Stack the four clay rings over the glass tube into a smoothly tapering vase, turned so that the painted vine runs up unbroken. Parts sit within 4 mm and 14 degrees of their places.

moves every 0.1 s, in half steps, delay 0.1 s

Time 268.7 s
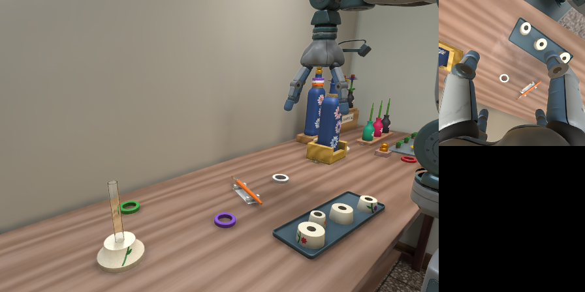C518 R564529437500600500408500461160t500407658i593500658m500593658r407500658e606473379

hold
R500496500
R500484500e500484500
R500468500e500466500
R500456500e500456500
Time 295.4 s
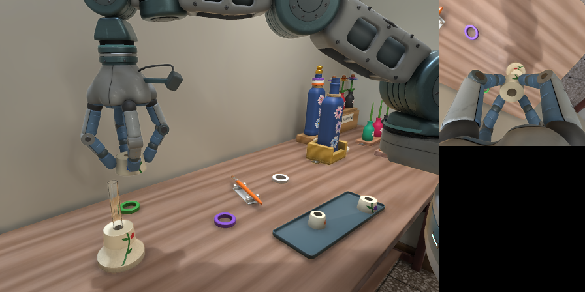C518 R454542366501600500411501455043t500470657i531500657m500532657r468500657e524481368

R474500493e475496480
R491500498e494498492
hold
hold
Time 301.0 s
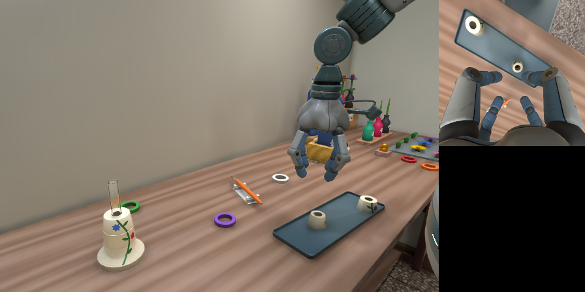C518 R556560398499600500409500459059t500461657i539500657m500539658r461500657e609449381

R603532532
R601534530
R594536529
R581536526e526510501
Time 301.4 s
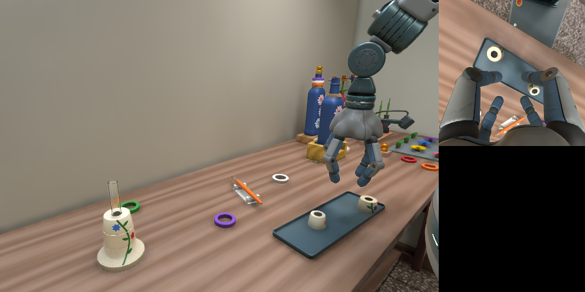C518 R581568405499600500409500459059t500461657i539500657m500539658r461500657e621448381

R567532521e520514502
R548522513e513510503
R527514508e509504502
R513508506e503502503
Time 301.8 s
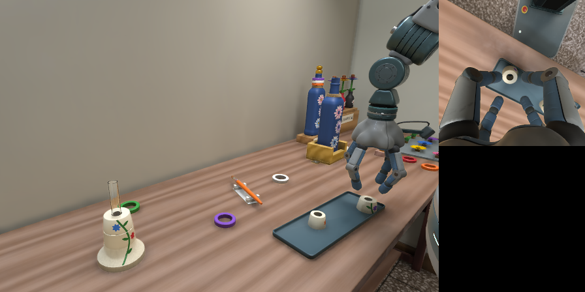C518 R593574409500600500409500459059t500461657i539500657m500539658r461500657e625450381

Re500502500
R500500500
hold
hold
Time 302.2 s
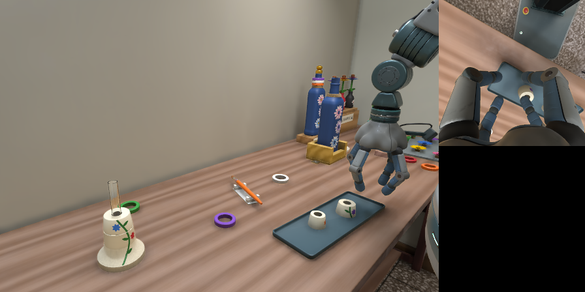C518 R594575410500600500409500459059t500461657i539500657m500539658r461500657e625450381

hold
R487496497500504500500t500504500i496500500m500496500r504500500
R474494493500510500500t500503499i496500499m500494498r505500498
R461492487500520500500t500503500i497500500m500497500r503500500
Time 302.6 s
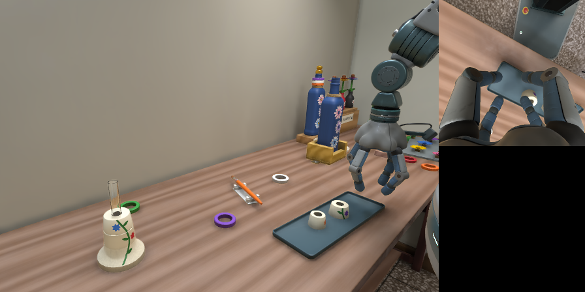C518 R594574409500600500408500460057t500462657i538500657m500538658r462500657e624450381

R452492485500528500500t500503500i495500499m500494499r506500499
R445492484500534500500t500501501i499500501m500500501r500500501
R442496484500536500500t500503499i494500499m500494498r505500499
R451502483500532500500t500499501i502500501m500502501r498500501
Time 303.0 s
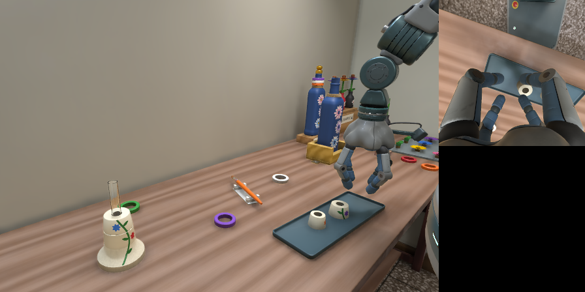C518 R582573406500600501402500481049t500466657i534500657m500533657r467500657e618451381

R459506486499526502500
R468510491499518502500t500499501i503500501
R476510494500510500500m500502500
R487508497500504500500
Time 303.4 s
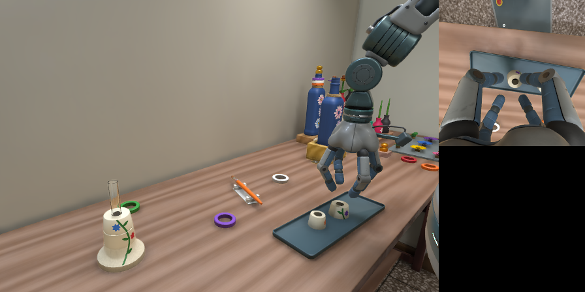C518 R575574404500600500400500498050t500465658i535500657m500534658r466500657e614452382

hold
hold
hold
hold
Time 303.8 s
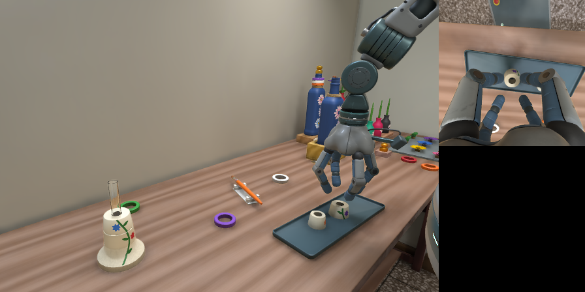C518 R573575403500600500400500500051t500465658i535500658m500535657r465500658e612452383

R500516500
R500532500
R498542499
R500544500
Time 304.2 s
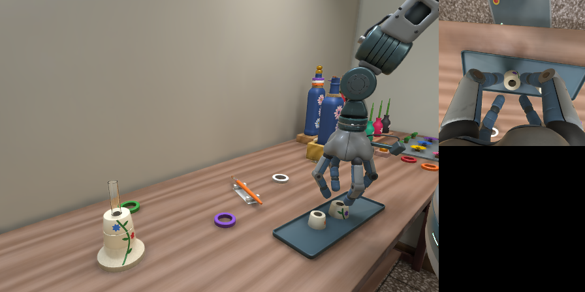C518 R573580403500600500400500499051t500465658i535500658m500535657r465500658e608455385

R500540500
R500530500e482520508
R501516498e493512502
Re501504498
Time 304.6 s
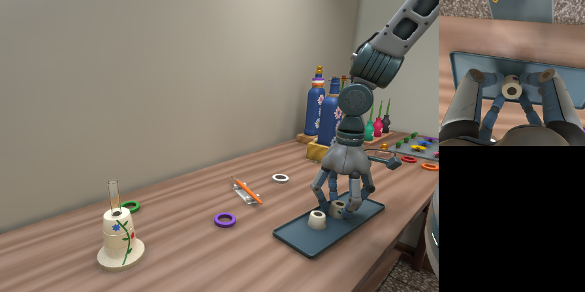C518 R573587403500600500400500500051t500465658i535500658m500535657r465500658e604459387

hold
hold
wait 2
Rt500506500i495500500m500495500r505500500
hold
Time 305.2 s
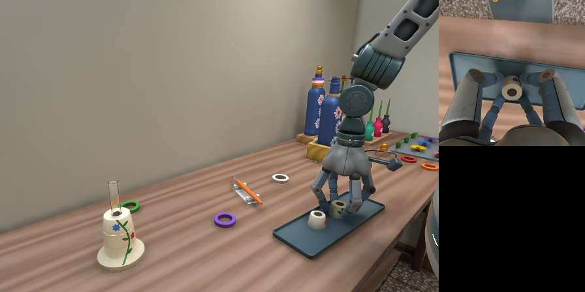C518 R573587403500600500400500499051t500465658i535500658m500535657r465500658e604459387

Rt500506499i495500500r505500500
Rt500506499i495500500m500495500r505500500
Rt500506500i495500500r505500500
Rt500499500i498500500m500501500r501500500
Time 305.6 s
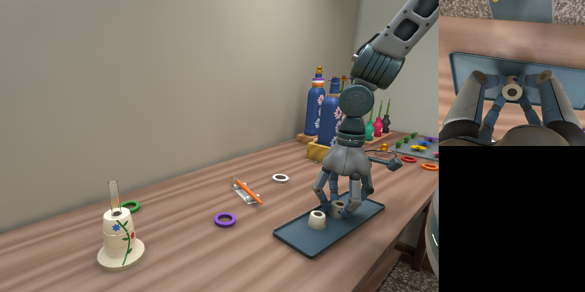C518 R573587403500600500400500499038t500473658i529500658m500530658r471500658e604459387

Rt500504498i493500497m500493497r508500497
Rt500509496i486500494m500485494r515500494
Rt500513494i481500491m500480492r520500491
Rm500482492r519500491
R499492502t500511495
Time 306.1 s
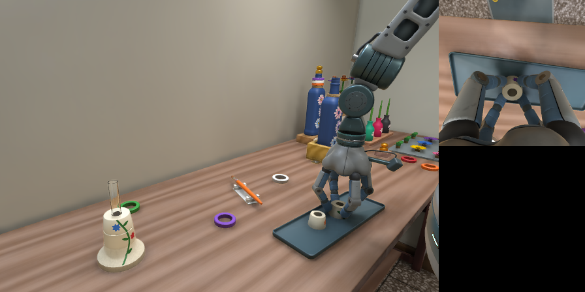C518 R573587403500600500400500499036t500474657i527500657m500529657r472500658e604459387

R499476502
R498454499
R498430499
R483418495
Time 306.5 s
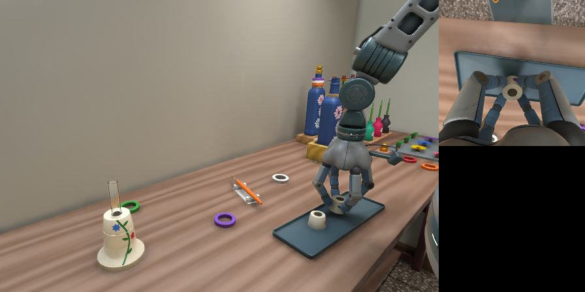C518 R573582403500600500400500500036t500474657i527500657m500529657r473500657e607456385

R458418487
R432428480498498499500
R413444474498496499500
R403458471
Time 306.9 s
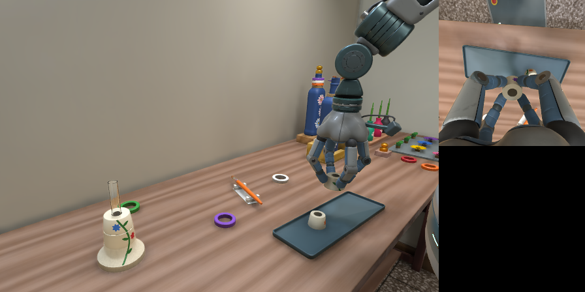C518 R563564400500600500400500499036t500474657i527500657m500529657r473500657e611450381

R399468470500498500500
R399472470500498500500e441516501
R399472470500496500500
R399472470
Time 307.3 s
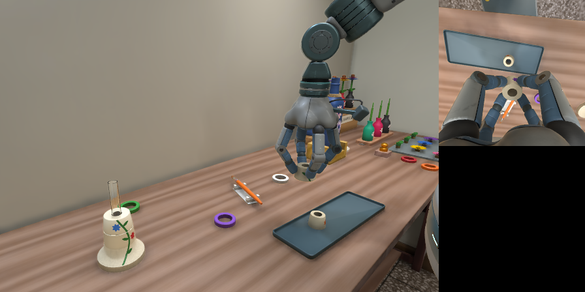C518 R542557394501600500400501497035t500474657i527500657m500529657r473500657e599453381

R398472471
R399472470500496503500
R400472468
R400472468500496500500
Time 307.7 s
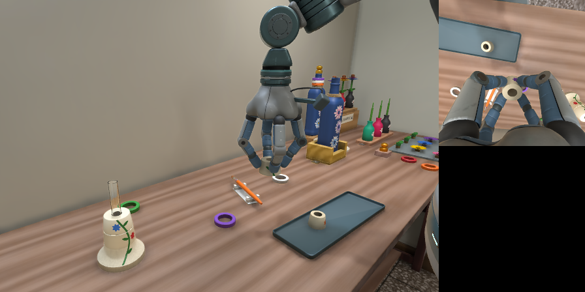C518 R520551387500600500400500494035t500474657i527500657m500529657r473500657e584456381

R399474470
R399474470
R399476470500498503500
R397480468500496503500e418536487
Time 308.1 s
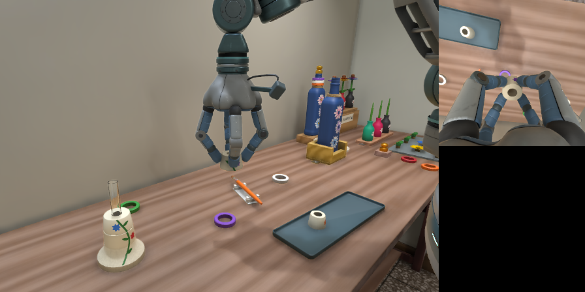C518 R499545381501600500400501493035t500474657i527500657m500529657r473500657e566461380

R397484468502496501500
R396488470
R395494469500498500500
R397498468499496502500
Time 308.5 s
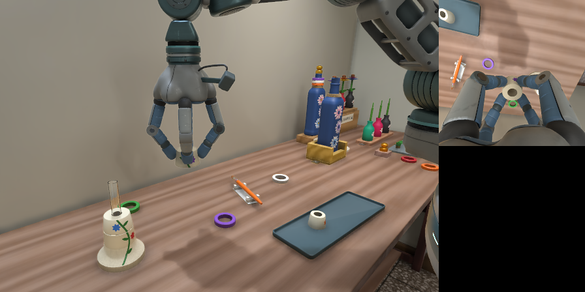C518 R480542375501600500400501491035t500474657i527500657m500529657r473500657e551468377

R399502470
R407502472
R423504475
R444502482502500501500
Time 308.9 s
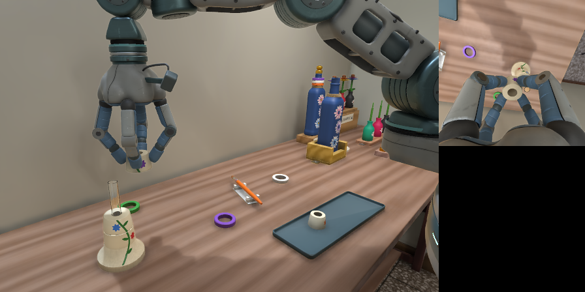C518 R459542368501600499401501489035t500474657i527500657m500529657r473500657e531477371

R461500490e463516473
R476500494e479506482
R490500496
hold
